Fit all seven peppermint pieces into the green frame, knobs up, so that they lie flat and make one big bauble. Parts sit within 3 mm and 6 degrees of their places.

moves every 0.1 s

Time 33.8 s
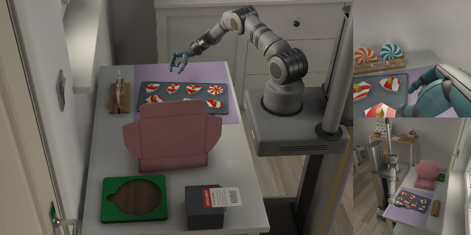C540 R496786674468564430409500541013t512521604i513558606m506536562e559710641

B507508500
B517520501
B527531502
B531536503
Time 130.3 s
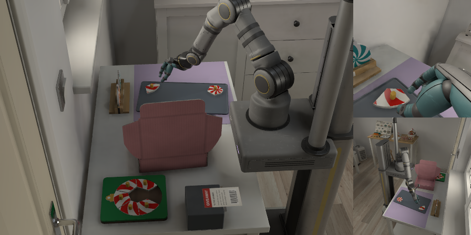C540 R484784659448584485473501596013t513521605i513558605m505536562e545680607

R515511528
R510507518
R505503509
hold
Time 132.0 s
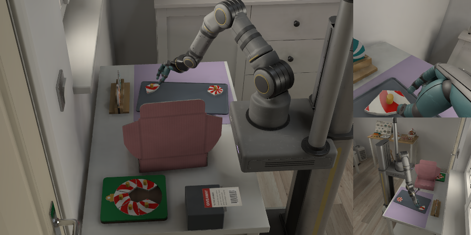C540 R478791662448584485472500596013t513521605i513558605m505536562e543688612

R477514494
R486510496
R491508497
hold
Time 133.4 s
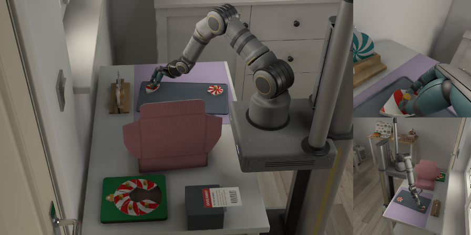C540 R472795661448584485472500596003t513528605i513551606m505536562e537693611

Rt499504499i500497499
R500500500t500508497i501493497m500500499
Rt500511497i501492497m500500497
Rt500508498i501493498
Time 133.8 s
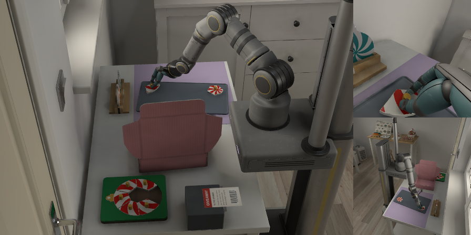C540 R472795661448584485472500596002t513529605i513550606m505536560e537693611

Rt500505499i500495499m500500497
Rt500505498m500500497
R499496500i501495498
R499490499
R499480495
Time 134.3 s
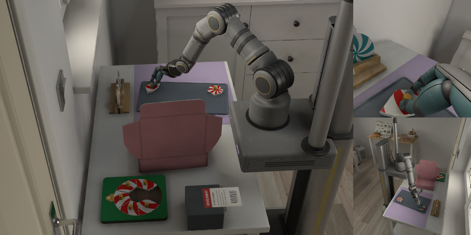C540 R472794661448584485472500596002t513529605i513550605m506537557e537692611

R500469489500501501500
R500460480500502502500
R500453470499503502500
R499452461499504502500
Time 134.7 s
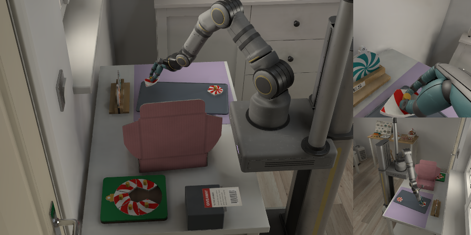C540 R472781655446583486475500597002t513529605i513550605m506536557e540681603

R499453456499504503500t501507498i501494498
R499456452499504503500t501508498i501493498m500501499
R499458450499504503500t501509498i501492498m500501498
R499460449499504503500m500500498
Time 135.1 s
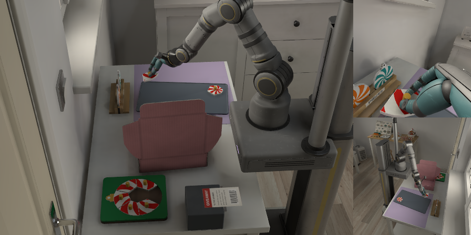C540 R472765638442581488480500598002t513529605i513550605m506537556e544668586

R499463449499505503500t501510497i501490497m500500498
R499467452499504503500m500500498
R499471456500504503500
R499475461500503503500m500501498
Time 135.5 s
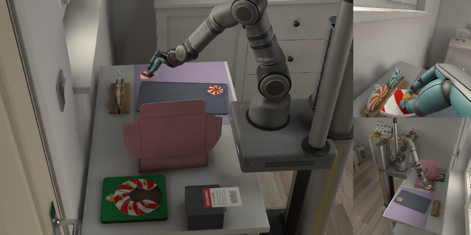C540 R472752621438578491485500599002t513530605i513550606m506537554e553661571

R499477464
R499476463499502502500t501508497i501492497
R499474458499502502500t501505498i501494498m500499501
R501471452499501502500t501505499i501495499m500499502
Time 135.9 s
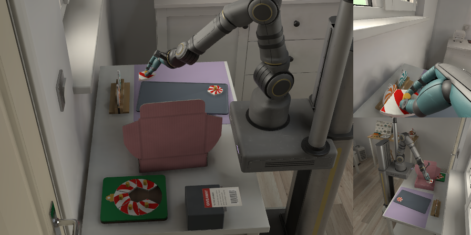C540 R472743607435576492488500599002t513529605i513550605m506538553e563658568

R502469448499500502500m500499503
R502468446499499502500i501494498
R502468445500499502500t501507498i501493498
R502468444500497502500t501508497i501492497e519501512
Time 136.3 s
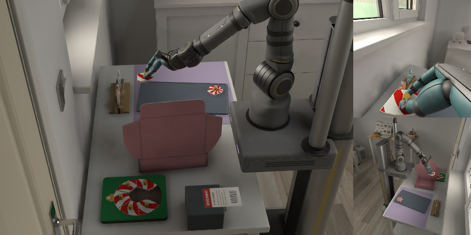C540 R473732588433574492487500599002t513529605i513550606m506537556e575657571

R502468444500496501500t501509497m500500499
R503469444499495501500t501510497i501491497
R503469444499494501500m500500498
R504470444499492501500i502490497m500501498
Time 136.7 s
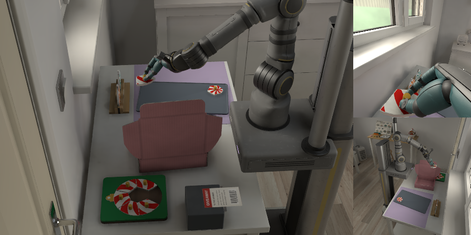C540 R474720568433573488482500598002t513529605i513550605m506537555e579657574

R504471443500491501500t501509497i502491497
R505474443500489500500t501506498i501494498
R505478441500488499500t500505499i500495499m500499502
R505487440500485499500m500499503
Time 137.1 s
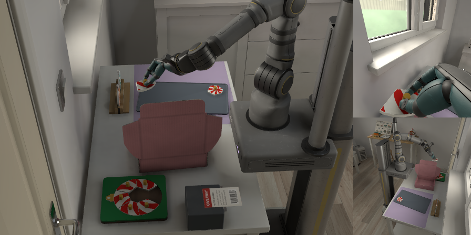C540 R476711547434573479470500595002t513529605i513550606m506538553e579657574

R505498440500483498500
R505514444501481498500i501494498
R505530451501480497500
R504545461502480497500t501506498i501493498
